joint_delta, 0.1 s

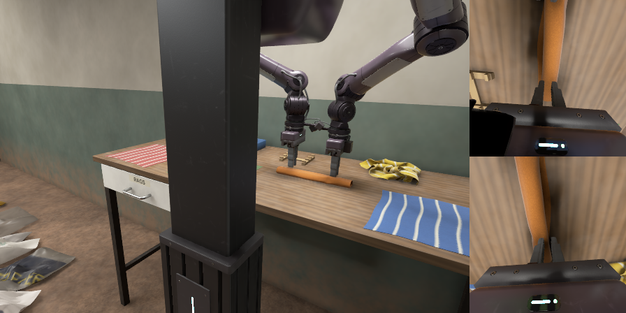R joints 62 16 -101 66 -61 -17 48, 468 -74 886, 0 0 -100, 100 0 0, 13. L joints 63 18 -103 73 -62 -18 53, 452 73 897, 0 0 -100, -100 0 0, 14. Torso joints 945. Base. Camera -460 -284 1202, 80 53 -28, 56 -83 0

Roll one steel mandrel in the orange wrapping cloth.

R498499499498502499499501 L490509497523504485509500 B500500500
